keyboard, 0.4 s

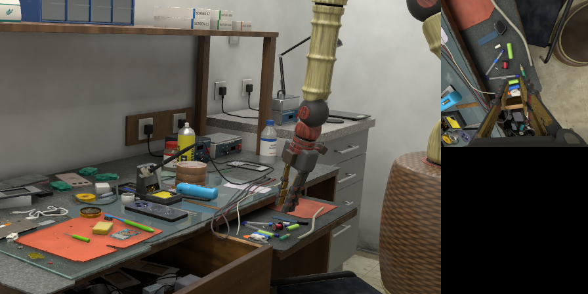R 208 490 1659, -19 97 17, 60 25 -76, 26. Camera 599, 1 20 98, 100 -5 0

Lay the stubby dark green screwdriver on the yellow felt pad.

> d22 f46 w10 k4 q15 l7
